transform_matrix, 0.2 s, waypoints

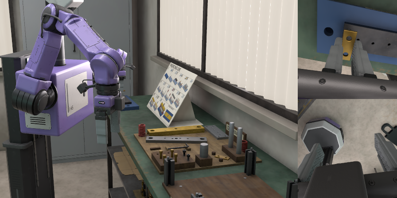R 416 -384 1022, 0 0 -100, 0 -100 0, 94. L 13 843 861, -1 0 -100, 55 -83 -1, 20. Base. Camera 816 -1388 1404, -26 93 -25, 96 27 0
right matrix: 1.000 0.000 0.000 0.416 0.000 -1.000 0.000 -0.384 0.000 0.000 -1.000 1.022; gripper: 0.094
left matrix: 0.834 0.552 -0.006 0.013 0.552 -0.834 0.004 0.843 -0.003 -0.006 -1.000 0.861; gripper: 0.020
base: 0.000 0.000 0.000

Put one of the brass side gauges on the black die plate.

right matrix: 1.000 0.000 0.000 0.416 0.000 -1.000 0.000 -0.385 0.000 0.000 -1.000 1.022
left matrix: 0.843 0.538 -0.007 0.012 0.538 -0.843 0.004 0.842 -0.003 -0.007 -1.000 0.858; gripper: 0.000
base: 0.000 0.000 -0.001
